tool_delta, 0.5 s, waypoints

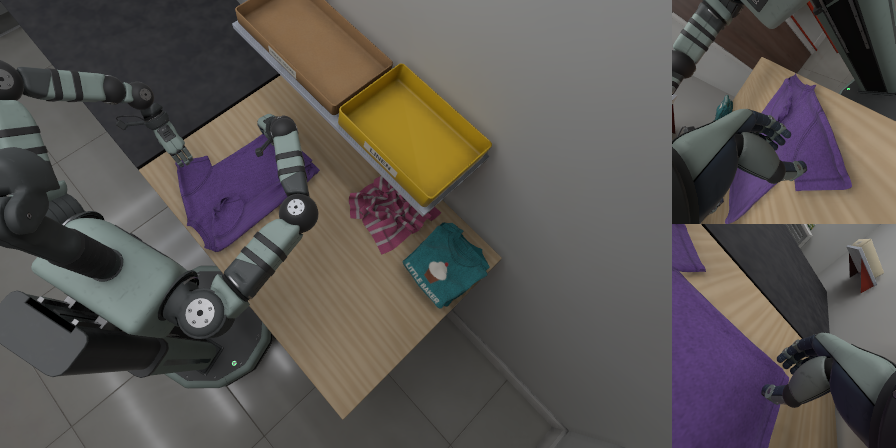R -154 1074 655, 1 100 4, -55 -3 83, 35, tips 12 16 104, 18 63 105, 3 64 105, -11 64 102. L -414 1048 559, 2 100 -3, -64 3 76, 36, tips 12 -15 104, 18 -64 105, 3 -63 105, -11 -64 102. Base. Camera 1963, 5 95 32, 100 -6 0

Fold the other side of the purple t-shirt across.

R474527532499500496501t500500500i500500500m500500500r500500500 L497513554500500500501t500500500i500501500m500500500r500501500 B500500501
